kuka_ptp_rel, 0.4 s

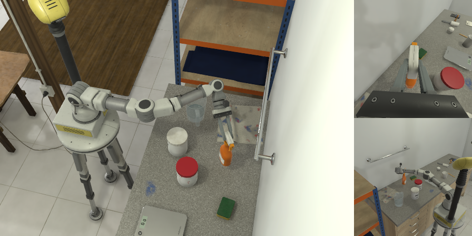R joints 13 83 89 53 40 -101 94, 756 -31 267, 40 -72 -56, -87 -49 0, 24. Torso joints 438. Camera 799 -989 1739, -17 56 -81, 97 25 -3

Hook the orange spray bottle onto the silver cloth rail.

PTP_REL {A1 11.36, A2 -3.69, A3 2.11, A4 16.57, A5 1.00, A6 8.42, A7 -6.29}
GRIP(1.0)
